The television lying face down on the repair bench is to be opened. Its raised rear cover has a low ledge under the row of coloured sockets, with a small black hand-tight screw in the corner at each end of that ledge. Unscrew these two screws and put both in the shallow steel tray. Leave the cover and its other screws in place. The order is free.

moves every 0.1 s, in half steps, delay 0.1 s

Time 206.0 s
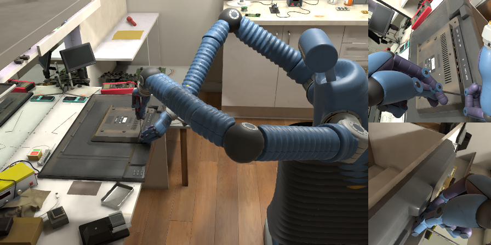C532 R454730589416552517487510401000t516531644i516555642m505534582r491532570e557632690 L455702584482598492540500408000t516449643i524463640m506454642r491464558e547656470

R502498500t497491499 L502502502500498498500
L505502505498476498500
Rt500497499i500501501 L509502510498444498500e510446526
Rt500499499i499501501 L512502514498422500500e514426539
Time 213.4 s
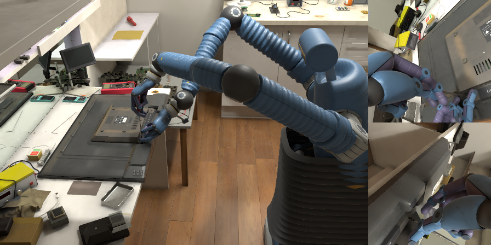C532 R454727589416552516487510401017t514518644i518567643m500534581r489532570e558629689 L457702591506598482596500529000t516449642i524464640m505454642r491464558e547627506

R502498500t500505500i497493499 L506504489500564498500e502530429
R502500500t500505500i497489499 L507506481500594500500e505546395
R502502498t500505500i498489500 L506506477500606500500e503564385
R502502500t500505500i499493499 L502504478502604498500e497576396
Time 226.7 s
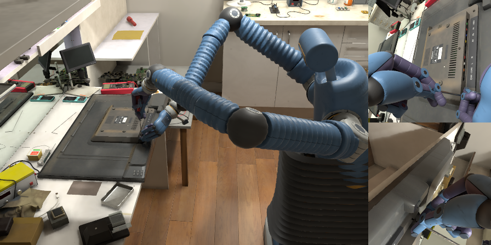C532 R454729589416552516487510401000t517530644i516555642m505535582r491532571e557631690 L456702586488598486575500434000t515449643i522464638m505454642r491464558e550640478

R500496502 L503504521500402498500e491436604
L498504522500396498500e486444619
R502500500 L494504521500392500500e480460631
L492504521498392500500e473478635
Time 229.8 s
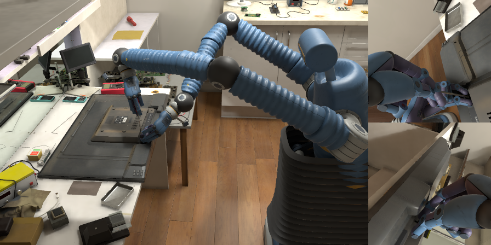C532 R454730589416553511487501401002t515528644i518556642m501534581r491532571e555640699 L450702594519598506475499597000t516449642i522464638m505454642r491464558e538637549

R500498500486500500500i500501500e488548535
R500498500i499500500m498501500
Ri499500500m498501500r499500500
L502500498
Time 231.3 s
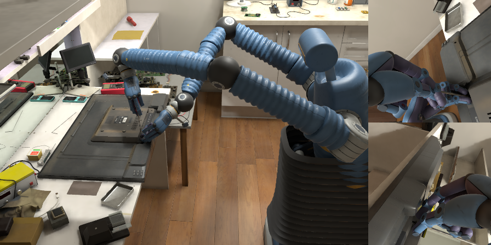C532 R453729589416553508487494401000t515531644i523554643m499534581r489532571e554646704 L450702594519598506475499597000t516449642i522464638m505454642r491464558e538637549

Ri500498499m500501500 Lt508477492
Rr499500499
hold
Rt500501500i501503500
Rt500505500i501499499m500500498r500500498
Ri501498499m500499496r500501496
hold
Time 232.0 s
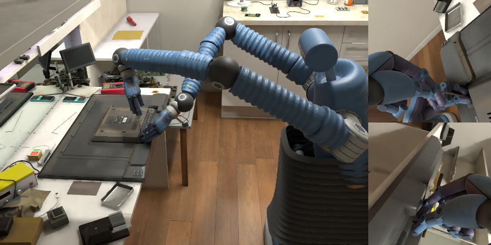C532 R453729589416553508487494401000t515532644i523553641m499534579r488533568e554646704 L450702594519598506475499597000t516449642i522464638m505454642r491464558e538637549

Rm500500496r500501496
Ri499499500m500500496r500501496
Ri497499500
Ri497499500m500500497r501500497
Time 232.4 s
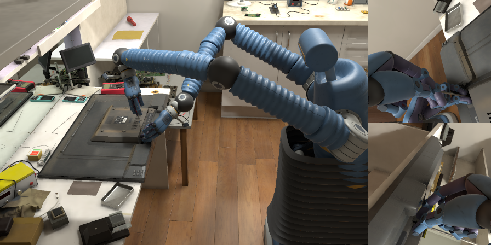C532 R454730589416554508487494401000t515532644i521552641m500534574r488534563e554646704 L450702594519598506475499597000t516449642i522464638m505454642r491464558e538637549

Ri497500500m500501498
Ri498500500m500501498 L502500500
Rt501504500
Rm500501499
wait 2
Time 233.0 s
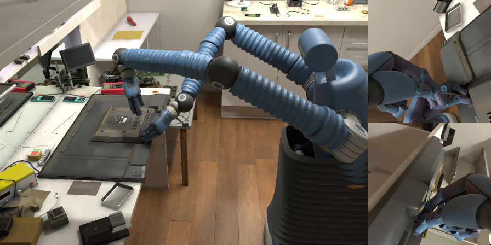C532 R454730589416554508487494401000t514533644i518552641m501535571r489534561e554645704 L450702594519598506475499597000t516449642i522464638m505454642r491464558e538637549

hold
Rr501500500
hold
Ri499499500
hold
hold
Ri499498499
hold
hold
Rr501500500
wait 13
Ri499499500
hold
Lt509477493m499524484
Ri499498499
hold
hold
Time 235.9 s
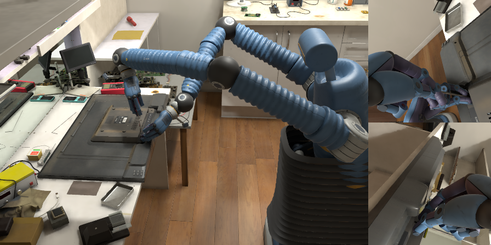C532 R454730589416554508487494401000t514533644i518552641m501535571r490534561e554645704 L450702594519598506475499597000t516447643i522463639m505455642r491464558e538637549

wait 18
Lt508480492
hold
hold
hold
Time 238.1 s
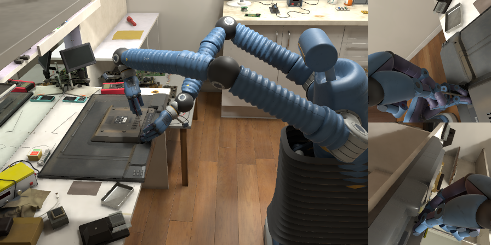C532 R454730589416554508487494401000t514533644i518552641m501535571r490534561e554645704 L450702594519598506475499597000t516448643i522464639m505455641r491464558e539637549

hold
Lt508478492m499523486
hold
hold
hold
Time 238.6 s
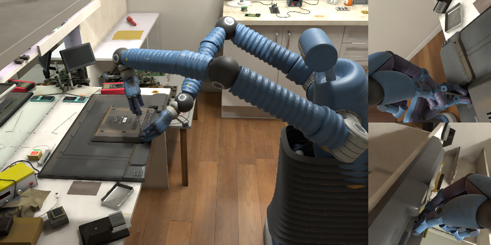C532 R454730589416554508487494401000t514533644i518552641m501535571r490534561e554645704 L450702594519598506475499597000t516448643i522464638m505455642r491464558e539637549

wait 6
Rr501500500
hold
hold
hold
hold
hold
Ri500499500
hold
hold
hold
Ri499498499
hold
hold
hold
hold
Rr500500501
hold
hold
R500500498
hold
Lt508477492i496509496m499522487
hold
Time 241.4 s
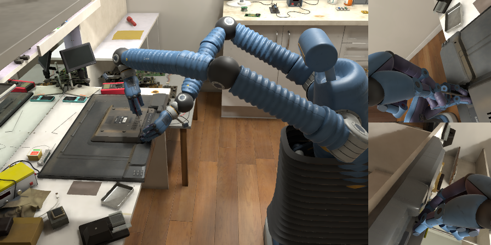C532 R454730589416554508487494401000t514533644i518552641m501535571r490534561e554646704 L450702594519598506475499597000t516448643i522464638m505455642r491464558e538637549

hold
hold
hold
hold
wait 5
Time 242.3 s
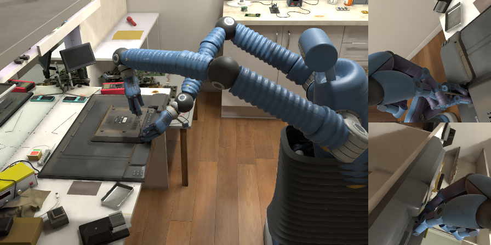C532 R454730589416554508487494401000t514533644i518553641m501536570r491534561e554646704 L450702594519598506475499597000t517448643i524463640m505455642r491464558e538637549

hold
Rm500501500
hold
hold
hold
hold
hold
Lt505477492
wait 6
Rr501500500
hold
hold
hold
hold
hold
R502498498494500501500
R502496498488500502500t501507499i499495498m500501500r500500499
R500498500490500500500t501508499m500501498r500501498
Rm500501498r500501497
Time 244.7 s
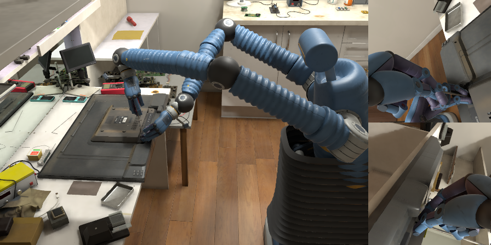C532 R454730589416554505487489401000t514533644i517552640m502536570r491534561e553651708 L450702594519598506475499597000t517448643i524463640m505455642r491464558e538637549

Rt501508500i500494499m500501498
Rt501508500m501501498
Rm502501499
hold
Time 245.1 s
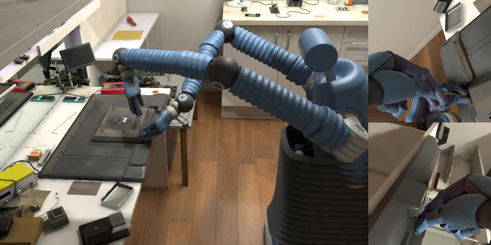C532 R454730589416554505487488402000t514534644i517550641m504537567r491535558e553651708 L450702594519598506475499597000t517448643i524463640m505455642r491464558e538637549

Rm502500499r500501500 Lt504477492m499521488
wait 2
Rt502508499i500496498m501500499
L502498498e498506512
L504496499
R501496496
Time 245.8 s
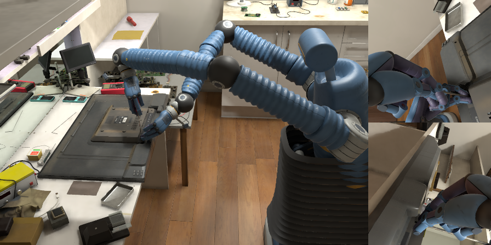C532 R454730589416554505487488402000t515534644i516550640m505537566r490536558e553651708 L450701594519598506475499597000t517448643i524463640m505455642r491464558e539636549

L504494499
R501496496 L504492499
R503496496i500497499m501500500
L502492498
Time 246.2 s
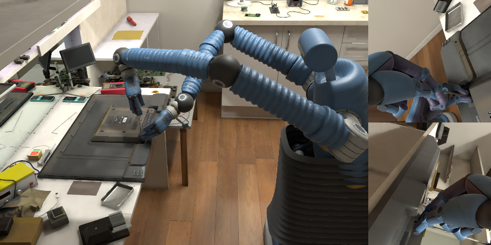C532 R454730589416554505487488402000t515534644i516549640m506537566r490536558e553651708 L450701594519598506475499597000t517448643i524463640m506454642r491464558e539635549

R502496498 L502492498t502483494i495508496m499519489
R501494496t500508500 L502492498
R501494496t500509499i500495498
R501494496i500495499 L502494498
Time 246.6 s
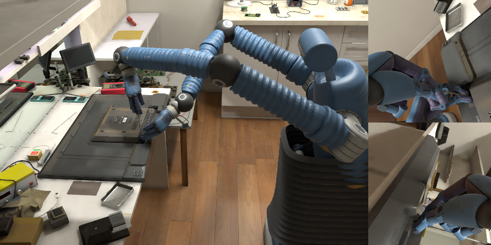C532 R453729589416554505487488402000t515536644i516548640m506537566r490536558e554650708 L450700594518598506475498597000t516449643i523463640m506454642r491464558e540635549

Rt501509499 L502494498e495512517
R503494496 L502492498
Rt501510499i501494498
R503494496 L503494496
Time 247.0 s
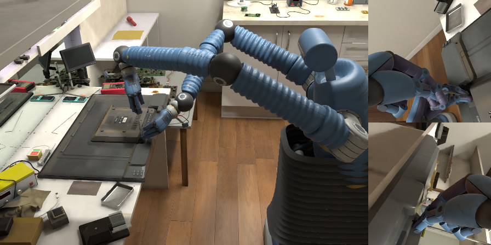C532 R454729589416554505487488402000t515536643i516548641m506537566r490536558e554650708 L450699594518598506475498597000t516449643i523463640m506454642r491464558e540634550

L503494496
R500494498t500510499
L502494498
R502494498 L502494498
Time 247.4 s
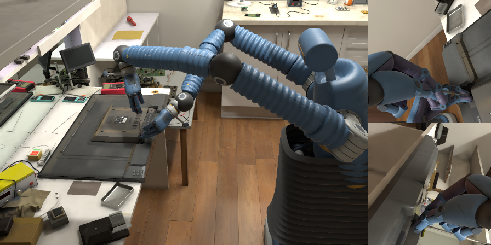C532 R454728589416554505487488402000t515537643i516548641m506537566r490536558e554650708 L450699594518598506475498597000t516449643i523463640m506454642r491464558e540634550

Rt500506500i500496499
Rt500504500i500498500m501499502r500499501
Rm501499503r501498503
Ri500498499m500499504r501498503
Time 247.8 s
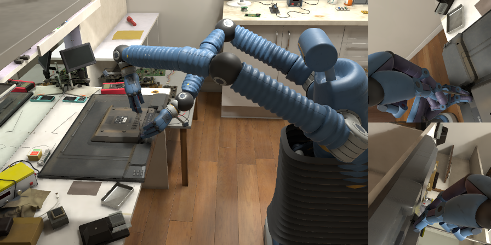C532 R454728589416554505487488402000t516537644i516548642m507537567r491535559e554650708 L450698594518598506475499597000t516449643i523463640m506454642r491464558e540634550

Rm500499504r500499503
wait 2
R500496498m500499503
Rr500499501
L505498497
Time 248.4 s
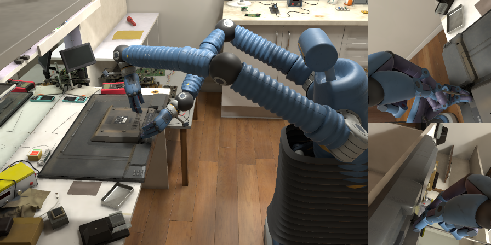C532 R454728589416554505487488402000t517537644i516549641m506535570r491534563e554650708 L450698594518598506475499597000t516449643i523463640m506454642r491464558e540634550

hold
hold
L502496498
R500494498t499502500i500499500m500500501
R502492498t500499500i500501500m500500502r500500501
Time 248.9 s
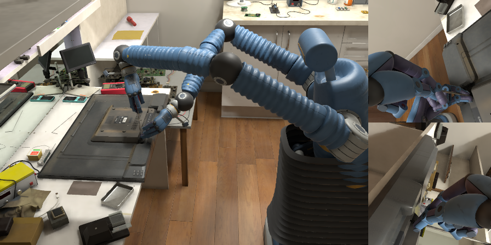C532 R454728589416554505487488402000t517538644i516549641m506535570r491533563e554649708 L450698594518598506475498597000t516449643i523463640m506454642r491464558e541634549

R502492498t500496500i500502500m500500503r500499502
Rt499496500i500503500
Rt499496500i500503500r500500501
hold
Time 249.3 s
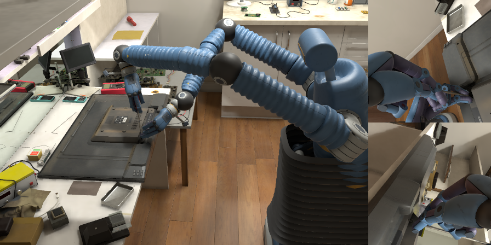C532 R454727589416554505487488402000t517534644i516551642m506535571r491532565e554649708 L450699594518598506475498597000t516449643i523463640m506454642r491464558e541634549

Rt498494501i499505501m500500503r500500502
Rt498490501i499509501m500499506r500499503
Rt498489500i499510500m500499507r500499504
Rt498492500i500506500m501500506
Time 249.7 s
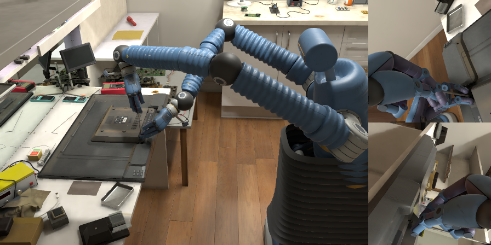C532 R454727589416554505487488402006t517526645i515559642m506534575r491532568e554649708 L450699594518598506475498597000t516449643i523463640m506454642r491464558e540634549

Ri500502500m501500503 L504498499500508500500
Rm500500503r500500501 L510500500500538500500e492508476
L516500503500568500500e496498451
R503496496 L518500501500582502500t503479493i495509495e499492435
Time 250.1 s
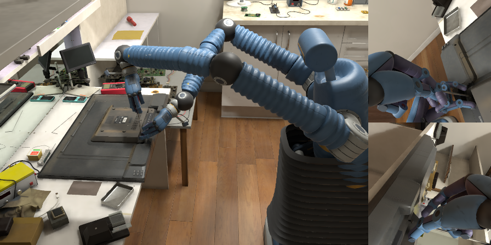C532 R454727589416554505487488402012t516521645i515563642m506533578r491531570e554649708 L451699594519598503492499600000t516449643i523463640m506455642r491464558e541632543

Rt499499499m500501503 L518496499500584502500t503476492i495511494m499521488e502490429
L519498497500584500500e504490426
L519502495500584500500t507478492i497512494e498506415
L517502493502584500500
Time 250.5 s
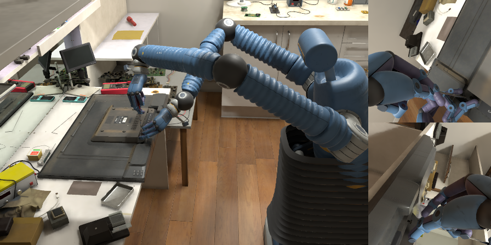C532 R454727589416554505487488402012t516522644i515563642m506534579r491531570e554649708 L455700594517598491551499586000t513448642i520463639m504454642r491464558e543628527

Rm500501502 L516502490502576500500
L511496494502546500500
R502494500 L506494499
L502496502500502500500
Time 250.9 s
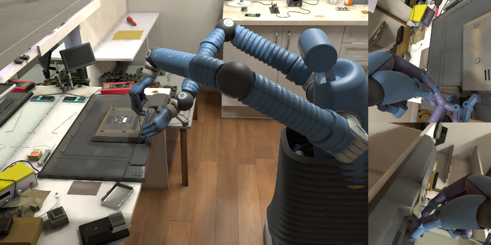C532 R454727589416554505487488402012t516522644i515563642m506534580r491531570e554649708 L457700592512598485582499557000t514448642i521464638m505454642r491464558e545628514

Rm500500502
hold
hold
L502496498
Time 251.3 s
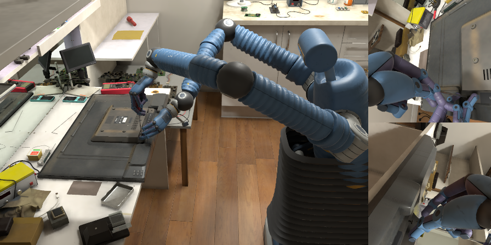C532 R453727589416554505487488402012t516522644i515563642m506534580r491531570e554649708 L457700593512598485583499556000t514448642i521464638m505454642r491464558e545628515

Rt499500499
R502498498508500499500t499504499i500496500 L502494500
R503500496518500499500i500495500e502446441 L502490500
R503498494529500499500t499502499i500495500 L502486498
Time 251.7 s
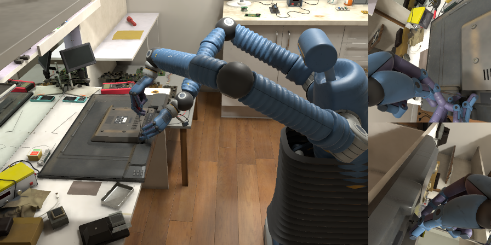C532 R454728589416554508487494401005t517527644i515561642m506534580r491531570e555643703 L456700593512598485582499557000t514448642i521464638m505454642r491464558e545628515

R503500496531500497500t499501499i500498499e510420404 L503486496
R500502498525500498500t499503499i500495499m500500498r500500498e503454432 L502490498
R500504500t499498499i500497500m500500501r501500500e493496470 L500490500
R502504502e488516496
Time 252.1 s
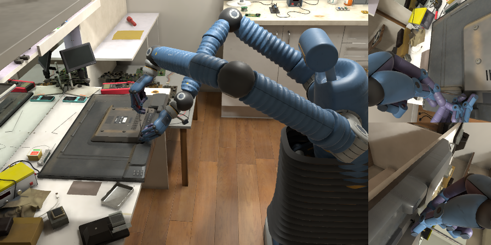C532 R454729588416553516487511401000t517531644i515556642m506535580r491531569e557632691 L456698592512598485582499557000t514448642i521464638m505454642r491464558e545628515

R502502502r500500501e489518502 L502494502
R504498501e492512499 L504492503
Re490514496
R502498498
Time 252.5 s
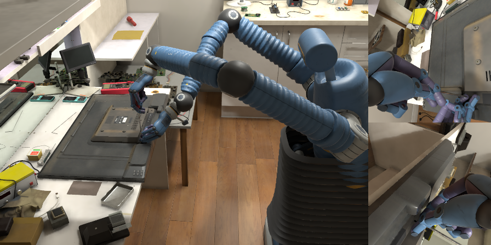C532 R454730589417553516487511401000t517530644i515556642m506535581r491531570e557633692 L456697592512598485582499557000t514448642i521464638m505454642r491464558e545627515

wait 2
Rt498496499
L502496500
Rt497495500
Rt498497500
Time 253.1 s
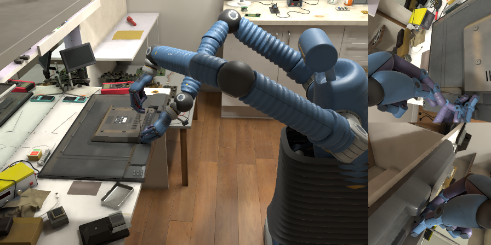C532 R454730589417553516487510401002t516529644i516556642m506534581r491531570e556633692 L456697592512598485582499557000t514448642i521464638m505454642r491464558e545627515

Rt499498499 Lt507477492m500522487
hold
R502496502
L502494502
R504496503
hold
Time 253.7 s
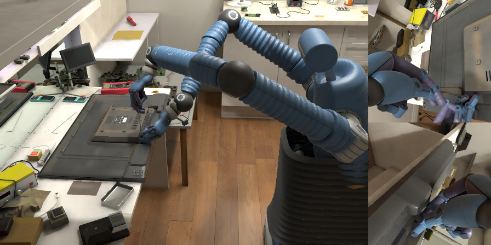C532 R454730589417553516487510401001t516530644i516556642m506534581r491531570e557633692 L456697593512598485582499557000t514448642i521464639m505454642r491464558e545627515

hold
Rt499500499
R500494502498500500500t499504499i500496500
R500494502496500501500t499505499i500495500
R502496502496500501500t498505499i499495500
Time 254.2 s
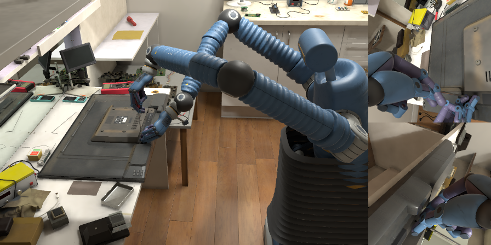C532 R453729589417553516487510401000t517533644i516554643m506535581r491531570e556634693 L456697593512598485582499557000t514448642i521464639m505454642r491464558e545627515

Rt498500500i499494500
Rt499500499i500499499m501500500
Rt499505500i501496498m501499498r500500499 L502496498
Rt499510499i501493496m500500496r500500496
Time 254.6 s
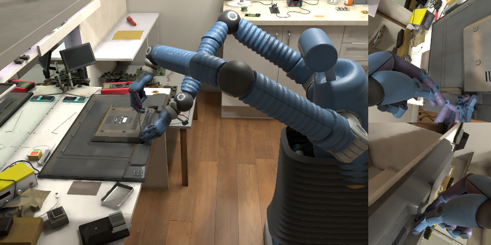C532 R454730589416553515487508401000t516534644i515551642m506535581r491531570e556635694 L456697593512598485582499557000t514448642i521464639m505454642r491464558e545627515

hold
Ri501495498m500500496r500500496
Ri501495498m501500496r500501496
hold
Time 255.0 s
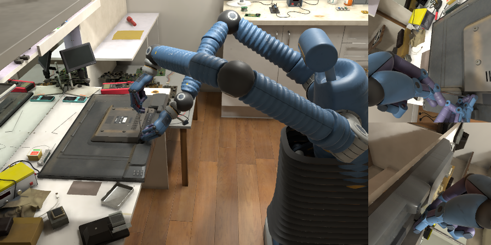C532 R454729589416553515487508401000t516536643i515549641m506536579r491531565e556635694 L456697593512598485582499557000t514448642i521464639m505454642r491464558e545628515

Rt500506499m500500497
Rt499501500i500499499m500499499r500499503 Lt508477492i497510495
Rt499496501i500503501m500499501r500499506
Rt499494501i500505501r500499507
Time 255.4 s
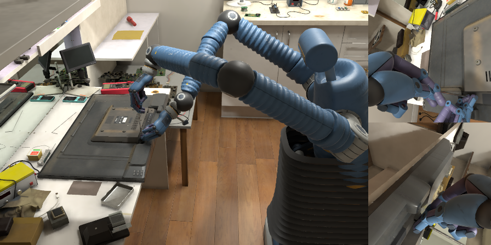C532 R454729589416553515487508401000t516534644i515550641m506535580r491531566e556635694 L456697593512598485582499557000t515448642i521464638m505454642r491464558e545628515

Rt499495500m500499501r500500504
Rt498496500i499503501
R502494500t499498500i500501500
hold
hold
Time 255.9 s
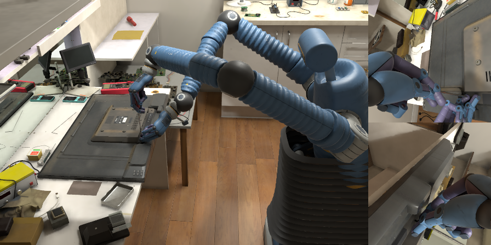C532 R454729589416553515487508401000t516530644i515554642m506534581r491531570e556635694 L456697593512598485582499557000t515448642i521463639m505454643r491464558e545627515

R500498500
hold
R502500500
hold
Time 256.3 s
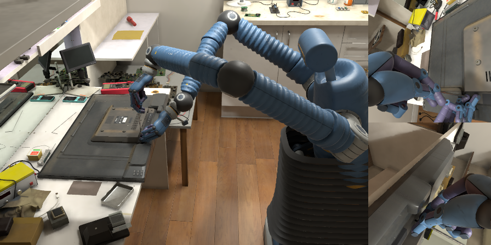C532 R453730589416553515487508401000t516530644i516554642m506534581r491531570e556636694 L456697593512598485582499557000t515448643i521463639m505454643r491464558e545627515

Rt499499499
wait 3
Rt498500499i499497500
Ri499496500
Ri500496500
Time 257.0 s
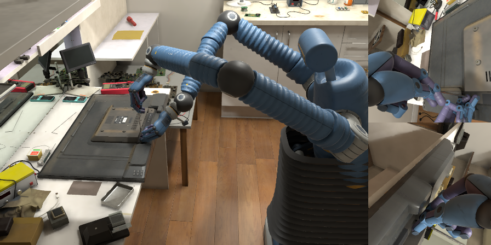C532 R453730589416553515487508401000t516533644i515552642m506534581r491531570e556636695 L456697593512598485582499557000t515448643i521463639m505454643r491464558e545627515

Rt498501500i500499500
Rt499506500i501495498m500500498r500501498
Rt499508500i501493497m500500496r500500496
Rr500500496
Rm500500496r500501496 Lt509478492m500523486
Rr500501496
